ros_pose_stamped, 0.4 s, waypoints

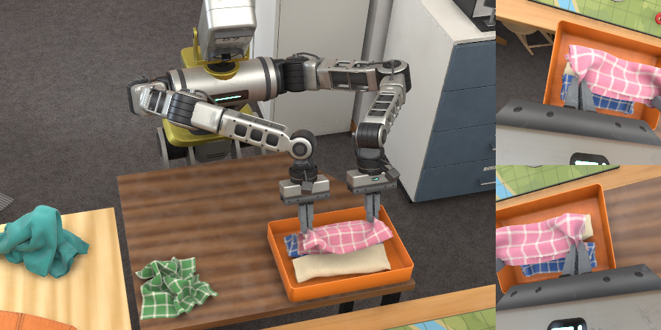R 562 77 910, 41 -2 -91, -3 -100 0, 3. L 570 246 910, 40 -2 -91, -5 -100 0, 4. Base. Camera 1632 -407 2164, -71 22 -67, 28 96 2
right_pose: {position: {x: 0.5617, y: 0.0771, z: 0.9098}, orientation: {x: 0.978, y: -0.014, z: 0.207, w: 0.005}}
right_gripper: {position: 0.0028}
left_pose: {position: {x: 0.5705, y: 0.2456, z: 0.9101}, orientation: {x: 0.978, y: -0.023, z: 0.207, w: 0.004}}
left_gripper: {position: 0.0038}
base: {forward: 0.0000, left: 0.0000, turn_left: 0.000}

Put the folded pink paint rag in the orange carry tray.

right_pose: {position: {x: 0.5243, y: 0.0777, z: 0.8667}, orientation: {x: 0.993, y: -0.014, z: 0.117, w: 0.003}}
right_gripper: {position: 0.0009}
left_pose: {position: {x: 0.5324, y: 0.2466, z: 0.8667}, orientation: {x: 0.993, y: -0.022, z: 0.118, w: 0.001}}
left_gripper: {position: 0.0014}
